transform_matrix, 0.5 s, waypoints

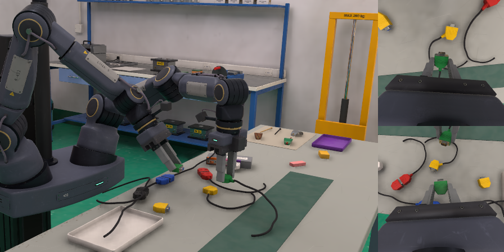R 498 41 75, 61 19 -77, 29 -96 0, 33. L 655 62 76, -1 0 -100, 10 100 0, 33. Camera 1237 -935 480, -56 79 -23, 81 59 4
right matrix: 0.737 0.294 0.608 0.498 0.228 -0.956 0.186 0.041 0.636 0.001 -0.772 0.075; gripper: 0.033
left matrix: -0.995 0.097 -0.007 0.655 0.097 0.995 0.004 0.062 0.007 0.003 -1.000 0.076; gripper: 0.033

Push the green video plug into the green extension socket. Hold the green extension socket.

right matrix: 0.623 0.663 0.415 0.499 0.553 -0.748 0.366 0.051 0.553 0.001 -0.833 0.144; gripper: 0.000
left matrix: -0.862 -0.506 -0.013 0.605 -0.506 0.862 -0.006 0.095 0.015 0.001 -1.000 0.170; gripper: 0.000
